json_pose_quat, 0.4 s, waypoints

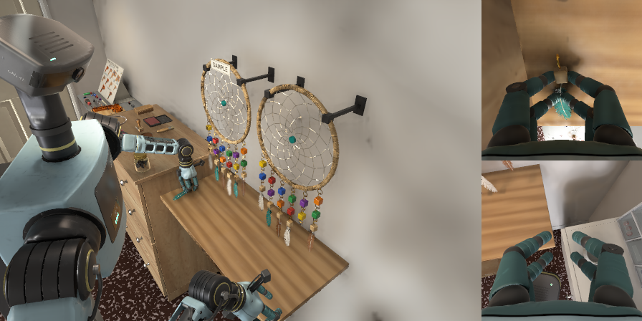R 436 -174 163, 63 12 -77, 19 -98 0, 29, tips 19 -22 131, 19 23 131, -19 22 131, -19 -22 131. L 305 551 19, 0 0 -100, 38 -92 0, 13, tips 19 14 130, 19 -15 130, -19 -9 128, -19 7 128. Base. Camera 269 -566 874, 21 82 -54, 97 -25 -1
{"right": {"position": [0.436, -0.174, 0.163], "rotation": [0.032, -0.936, -0.091, -0.340], "gripper": 0.029, "thumb": [0.019, -0.022, 0.131], "index": [0.019, 0.023, 0.131], "middle": [-0.019, 0.022, 0.131], "ring": [-0.019, -0.022, 0.131]}, "left": {"position": [0.305, 0.551, 0.019], "rotation": [0.002, 0.981, 0.194, 0.000], "gripper": 0.013, "thumb": [0.019, 0.014, 0.130], "index": [0.019, -0.015, 0.130], "middle": [-0.019, -0.009, 0.128], "ring": [-0.019, 0.007, 0.128]}, "base": [0.000, 0.000, 0.000]}

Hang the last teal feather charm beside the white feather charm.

{"left": {"position": [0.338, 0.488, 0.056], "rotation": [-0.003, 0.980, 0.183, 0.075], "gripper": 0.000, "thumb": [0.019, 0.003, 0.126], "index": [0.019, 0.003, 0.122], "middle": [-0.019, -0.002, 0.126], "ring": [-0.019, 0.001, 0.125]}}
